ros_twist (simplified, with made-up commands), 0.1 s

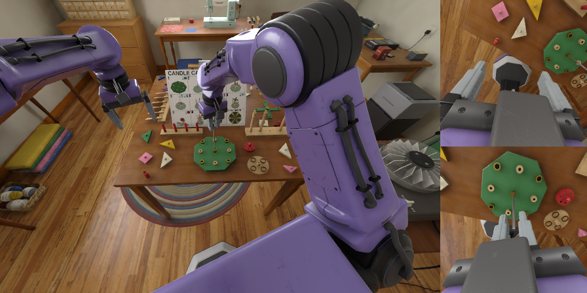R 558 -185 962, 1 0 -100, 8 -100 0, 20. L 583 73 1066, 0 0 -100, 0 -100 0, 94. Base. Camera 120 -29 1423, 56 -24 -79, -39 -92 0

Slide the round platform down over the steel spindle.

right_twist: {linear: {x: -0.101, y: -0.122, z: 0.128}, angular: {x: 0.02, y: -0.43, z: 0.08}}
right_gripper: {position: 0.020}
left_twist: {linear: {x: 0.000, y: 0.000, z: 0.000}, angular: {x: 0.00, y: 0.00, z: 0.00}}
left_gripper: {position: 0.094}
cmd_vel: {linear: {x: 0.000, y: 0.000}, angular: {z: 0.00}}
